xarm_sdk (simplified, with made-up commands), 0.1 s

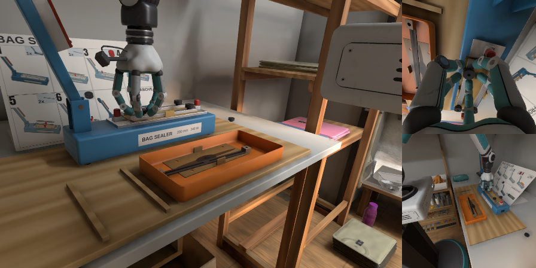R 574 233 113, 0 0 -100, 79 -61 0, 35, tips 0 -25 146, 24 -8 146, 15 21 147, -15 20 146, -23 -8 146. Base. Camera 34 494 264, 72 -61 -33, -63 -78 6
arm.set_servo_cartesian([573.6, 233.1, 112.6, -179.9, 0.1, 52.2])
arm.set_gripper_position(190)
arm.move_thumb(0.0, -25.4, 146.1)
arm.move_index(24.3, -8.1, 146.3)
arm.move_middle(15.4, 21.2, 146.5)
arm.move_ring(-14.9, 20.4, 146.0)
arm.move_little(-23.4, -7.7, 146.4)
base.move(0.0, 0.0, 0.0)

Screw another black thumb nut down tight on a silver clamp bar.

arm.set_servo_cartesian([573.3, 232.4, 112.5, -179.9, 0.2, 79.2])
arm.set_gripper_position(193)
arm.move_thumb(0.0, -25.6, 145.8)
arm.move_index(24.7, -8.2, 146.3)
arm.move_middle(15.5, 20.8, 146.8)
arm.move_ring(-15.3, 20.8, 146.1)
arm.move_little(-23.5, -7.7, 146.1)
base.move(0.0, 0.1, 0.0)
